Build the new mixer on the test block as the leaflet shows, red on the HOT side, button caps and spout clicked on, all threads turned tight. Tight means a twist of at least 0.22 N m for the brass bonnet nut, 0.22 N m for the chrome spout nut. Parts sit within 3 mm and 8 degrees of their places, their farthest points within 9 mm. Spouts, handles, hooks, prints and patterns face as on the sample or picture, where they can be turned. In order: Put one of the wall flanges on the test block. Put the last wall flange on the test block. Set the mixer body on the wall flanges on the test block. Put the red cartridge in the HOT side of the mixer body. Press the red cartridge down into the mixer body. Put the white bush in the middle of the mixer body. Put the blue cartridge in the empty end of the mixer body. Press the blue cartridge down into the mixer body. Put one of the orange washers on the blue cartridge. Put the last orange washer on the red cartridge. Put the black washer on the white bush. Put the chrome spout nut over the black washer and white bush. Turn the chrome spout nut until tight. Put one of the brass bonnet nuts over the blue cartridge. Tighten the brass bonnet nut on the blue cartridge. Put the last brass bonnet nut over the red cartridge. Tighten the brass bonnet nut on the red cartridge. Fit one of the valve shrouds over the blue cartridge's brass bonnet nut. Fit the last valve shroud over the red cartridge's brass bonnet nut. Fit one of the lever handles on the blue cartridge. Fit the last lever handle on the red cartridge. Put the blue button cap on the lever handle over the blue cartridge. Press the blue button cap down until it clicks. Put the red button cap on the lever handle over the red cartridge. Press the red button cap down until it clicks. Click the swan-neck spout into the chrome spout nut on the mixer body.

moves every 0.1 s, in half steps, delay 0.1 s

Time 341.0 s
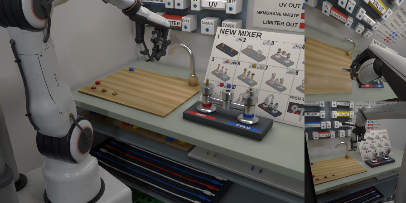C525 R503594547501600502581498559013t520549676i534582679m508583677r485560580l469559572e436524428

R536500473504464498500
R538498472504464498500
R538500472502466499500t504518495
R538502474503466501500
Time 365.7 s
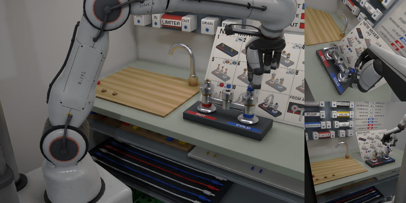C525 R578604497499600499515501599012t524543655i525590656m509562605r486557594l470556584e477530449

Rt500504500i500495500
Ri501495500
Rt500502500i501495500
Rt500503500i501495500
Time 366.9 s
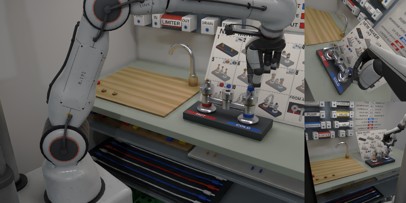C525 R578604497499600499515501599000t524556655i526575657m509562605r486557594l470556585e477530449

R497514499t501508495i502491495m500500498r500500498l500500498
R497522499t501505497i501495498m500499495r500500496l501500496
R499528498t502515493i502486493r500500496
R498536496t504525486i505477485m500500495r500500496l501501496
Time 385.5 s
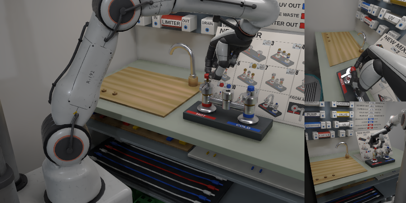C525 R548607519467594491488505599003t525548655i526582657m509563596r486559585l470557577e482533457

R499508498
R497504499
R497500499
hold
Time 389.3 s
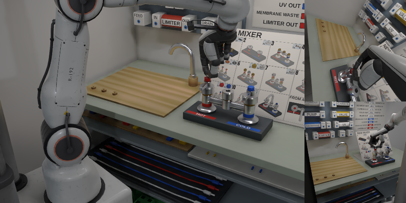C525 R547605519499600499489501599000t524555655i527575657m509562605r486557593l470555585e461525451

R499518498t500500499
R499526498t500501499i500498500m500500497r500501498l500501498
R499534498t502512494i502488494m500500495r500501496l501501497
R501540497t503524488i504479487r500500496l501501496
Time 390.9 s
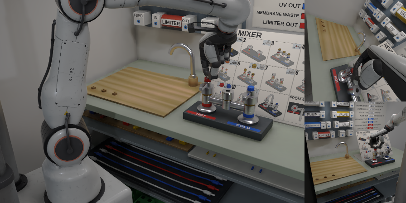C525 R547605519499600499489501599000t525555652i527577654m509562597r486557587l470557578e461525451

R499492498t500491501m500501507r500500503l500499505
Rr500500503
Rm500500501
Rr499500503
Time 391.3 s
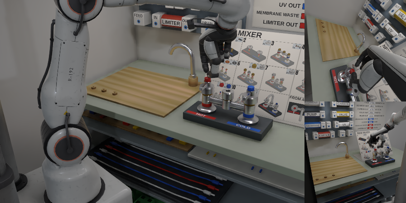C525 R547603519499600499489501599013t525542655i525591657m509562606r486557592l470555584e461525451

hold
hold
R499504498
R499510498
R499516498
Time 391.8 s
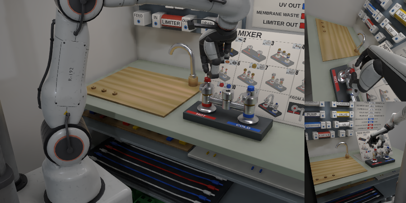C525 R547605519499600499489501599013t525542655i525591657m509562606r486557594l469555584e461525451

R497518499
R497514499
R499508498
R499504498
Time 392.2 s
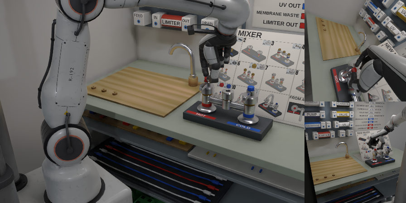C525 R547608519499600499489501599013t525542655i525591657m509562606r486557594l469555584e462525451

Rt500503500i500497500
Rt500505500i501495500
hold
Rt500503500i501495500
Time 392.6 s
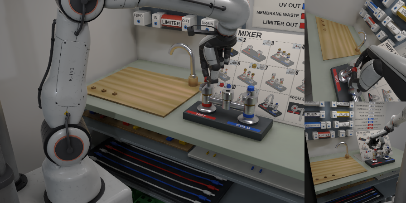C525 R547608519499600499489501599007t525546655i525587657m509562606r486557594l469555584e462525451

Rt500497500i500495500
Ri500495500
Rt500501499i500499499m500500499r500500499
Rt500505498i500497497m500500496r500501496l501501497
Rm500499495r500500496l501501496
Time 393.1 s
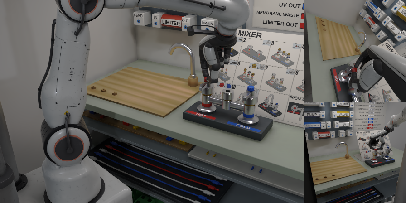C525 R547608519499600499489501599007t525545654i526584657m509562605r486557593l469555584e462525451

R499498498t500505499i501495498m500500495r500500496
R499496498m500500495r500500496l501501496
R499494498m500500495r500501496
R499494498m500500496r500501496l501501497
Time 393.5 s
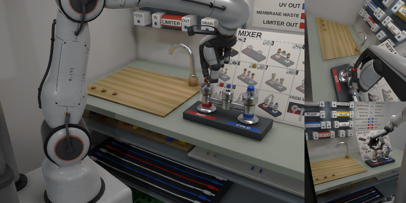C525 R547608519499600499489501599005t524547654i526584656m509562598r486557588l470557579e462525451

Rm500500496r500501496l500501497
Rm500500496r500501496l500501497
hold
Rm500502498r500502498
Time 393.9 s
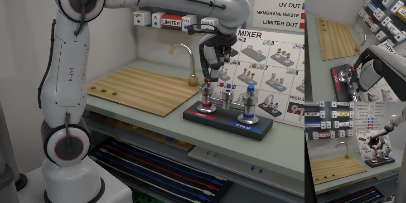C525 R547607519499600499489501599003t524548654i526583656m509562593r486558583l469558575e462525451

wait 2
Rt500501500i500498500m500499501
Rt500499500i500499500m500499500r500499500
Ri500501500m500499500
Rt500498500i500502500
Rt500497500i500503500
R499496498t500497500i500503500
R499486498t500496500i499507500m500499505r500499503l500498503
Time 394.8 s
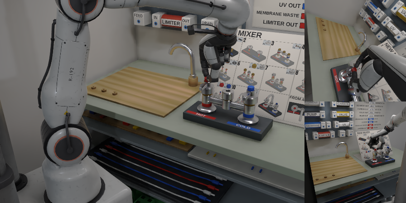C525 R547607518499600499489501599008t524545654i526586656m509562592r486559582l470558575e462525451

R499474498m500500509r500499506l501497504
R497462499i499504500m500500509r500499505l501497505
R497458499m500500508l501498504
R499466498r499500503l500500502
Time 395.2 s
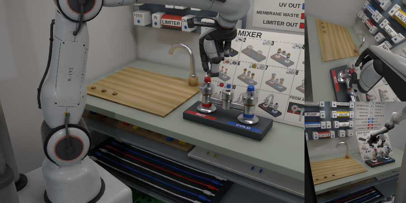C525 R547600518499600499489501599013t524542654i525591656m509562602r486557588l470555580e461525450

R500480500l500500503
R500490500t500501500m500501502r500500503
Rr500500503l501500503
R499498498r500500503
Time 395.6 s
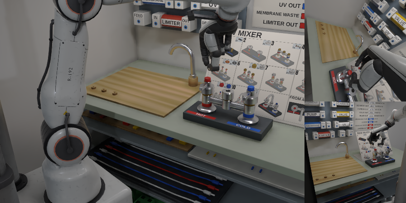C525 R547597519499600499489501599013t524542654i525591656m509562605r486557592l470555584e461525450

Rr500500503
hold
Rr500500501
hold
Rt501496506i499506508m499500506
Rt500481517i497523519m498505529
Rt500459522i504542521m497536560
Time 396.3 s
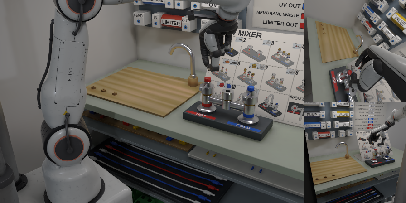C525 R547597519499600499489501599023t525537662i523600667m508562615r486557594l470555584e461525450

Rt500452515i507543512m497567562
Rt498462504i506529502m500578540
Rt497481498i507512499m503550512
Rt497493498i505506499m503526501
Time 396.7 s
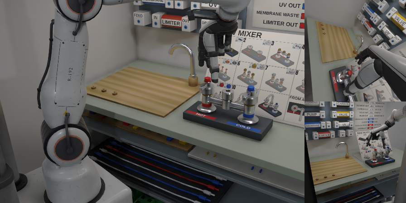C525 R547597519499600499489501599135t523486676i530646678m507640678r486557594l470555584e461525450

Rt499498499
Ri501503499
R499496498t500504501i500496501m500497500
R497488499t500509501i500489501m500490500
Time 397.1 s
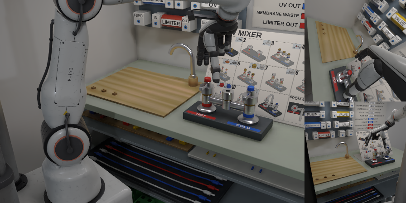C525 R547597519499600499489501599136t522485675i534648677m509649678r486557594l470555584e461525450

R496476502500502500500t500514501i500486501m500488500
R491470518500510500500t500514501i500489500m500488500
R485468537502518499500t500512500i500489500m500488500
R477478556501528497500t500513500i500489500m500488500
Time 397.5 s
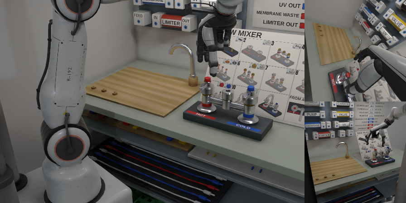C525 R546592523498600499496501600109t522502677i534631678m509633678r486557594l470555584e458524450

R474490569499534498500t500512500i500490500m500488500
R474496573500536500500t500512500i500489500m500488500
R479498573502536499500t500510500i500489500m500488500
R481498574503536496500t500509500i500489500m500488500
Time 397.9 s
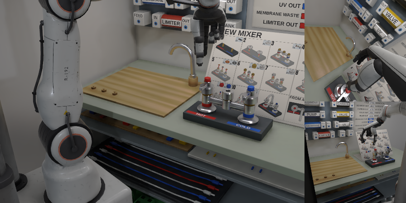C525 R541591538498600498523502597079t522517677i534616678m508617678r486557594l470555584e453524450

R486498574503534496500t500509500i500488500m500488500
R490498574502536499500t500509500i500488500m500488500
R494498577502536499500t500509500i500487500m500488500
R496498578503536496500t500509500i500493500m500488500
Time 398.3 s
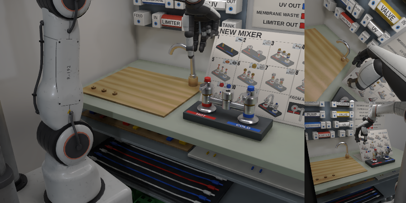C525 R539590555498600498548503588053t522527677i534601678m508602678r486557594l470555584e453524453

R501500578503536496500t500510500i500494500m500495500
R503498577503536496500t500499500
R506498575501534497500t500503499i500494499m500497499r500500498l500501499
R507498572501534497500t500502500i500498500m501498500r499500500l500501500
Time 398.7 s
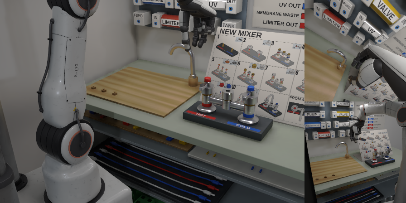C525 R540590572499600498570502571042t521533677i534595678m508596678r486557594l470555584e458526463

R509500567502532499500t500505500r500500501
R508500556502526499500t500504500i500501500r500500501l500500501
R508500543501520497500i500499499m500498499
R504498527501512497500i500500499m499500500
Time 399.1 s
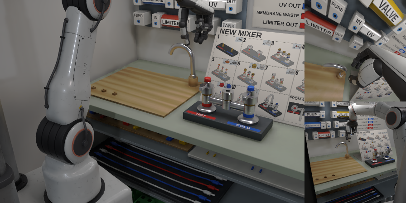C525 R542591585499600499584501555035t522538676i534594678m509594678r486557594l469556585e463531475

R502496513502506499500
R502498504502504499500m500501500
Ri500500501
Ri500500501
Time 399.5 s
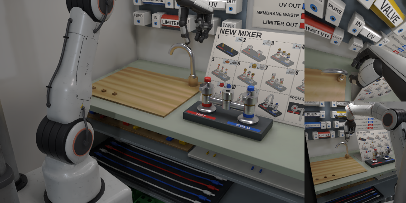C525 R542591587500600499586500552035t522538676i534594678m509594678r486557594l469556585e463532477

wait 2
R499498498
hold
R499502498
R501512497
R499530498
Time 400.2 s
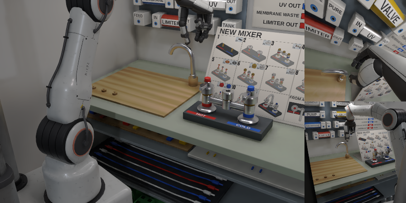C525 R542591587500600499585500552035t522538676i534594678m509594678r486557594l469556585e463532477

R498548496
R498558496
R498558496
R499556498
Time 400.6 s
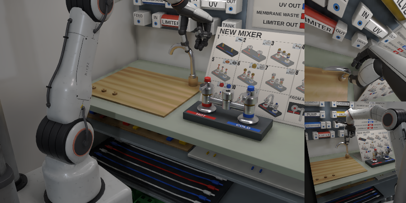C525 R542602587500600499585501552035t522538676i534594678m509594678r486557594l469556585e463532477

R499550498
R500548496500500500500
R500550496
R501548497
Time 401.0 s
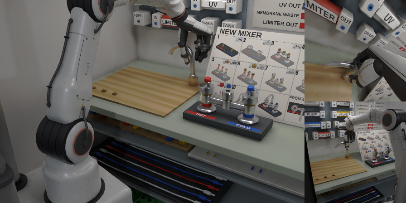C525 R542614587500600499585501552035t522538676i534594678m509594678r486557594l469556585e464533479

R499542498
R498530496
R499518498
R499508498
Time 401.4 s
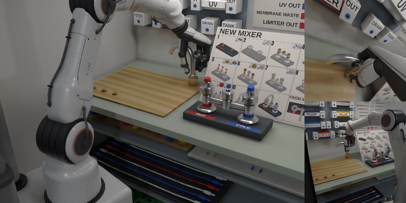C525 R542623587500600499585501552035t522538676i534594678m509594678r486557594l469556585e465533480

R499504498
hold
hold
hold
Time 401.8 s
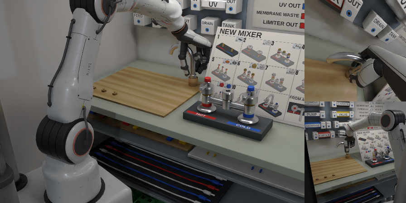C525 R542624587500600499585501552035t522538676i534594678m509594678r486557594l469556585e465533480

hold
hold
R502496495
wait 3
Rt500504500i500494499m500496500
hold
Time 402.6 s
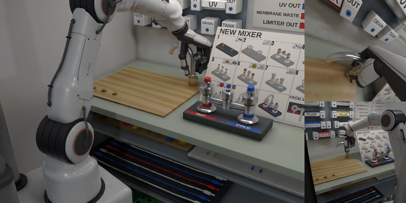C525 R542624587500600499585501552033t522539676i534593678m509594678r486557594l469556585e465533480

Ri500495500m500496500
Rt499504500i500496500m500496500
Ri500496500m500496500
Rt500503500i500495500m500496500
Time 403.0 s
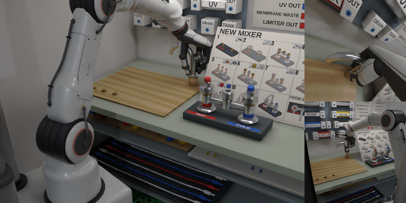C525 R542624587500600499585501552021t521544676i534586678m509588678r486557594l469556585e465533480

Rt500504500i500496500m500495500
Rt500504500i500496500m500496500
Rt500504500i500495500m500495500
Rt500499500i499500500m500495500
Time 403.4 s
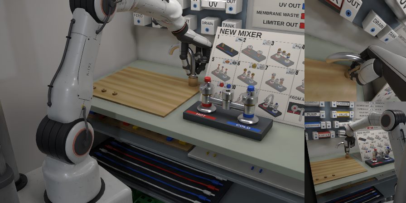C525 R542624587500600499585501552014t521547677i534582678m509583678r486557594l469556585e465533480

Rt500501500i499499500m499500500
Rt501508498i499496499m500498499r500500498l501500499
Rt502516496i499493498m500496497r500500496l501501496
Rt502517495i499491497m500493497r500500496
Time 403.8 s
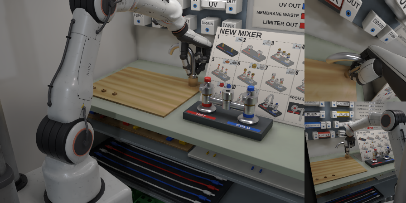C525 R542624587500600499585500552013t521548677i534582679m509582678r486557592l470556583e465533480

Rm499492496r500500496l501501496
Rt502517495i498491497m499491496r500500496l501501497
Rr500500496l501501497
Rt502517495i498490497m500494498r500501496l500501497
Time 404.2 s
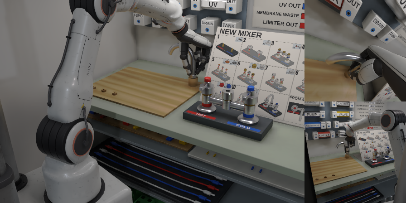C525 R542624587500600499585500552010t521549676i534582678m508580677r486557587l470557578e465533480

Rr500501496l500500497
R501492497t502518494i498489496r500501496l500501497
R499482498r499501496l500501497
R499460498l500501497
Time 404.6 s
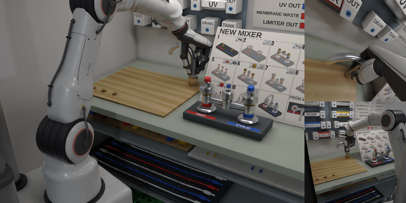C525 R542623587500600499585501552010t521549676i535581678m509580677r486558582l470559574e465533479

R499434498r499502498l500501498
R500414496500498500500
R501402488500496500500
R500398478501490502500r500502499
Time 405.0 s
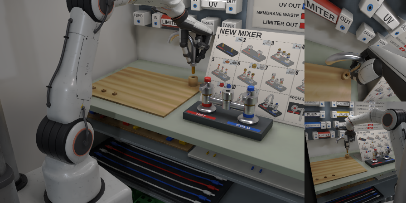C525 R542606586500600499585500553010t521550676i535581678m509580677r485560580l469560573e463531477

R500400464501482502500
R502416450500474500500
R502440436501468502500
R501464430501466502500
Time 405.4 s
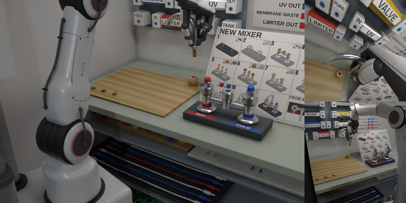C525 R542588576500600500573500568010t521550676i535582678m509580677r486561580l469560572e460528467

R501482430501466502500
R501492430499466503500
R504498428499466503500
R507500429499464503500
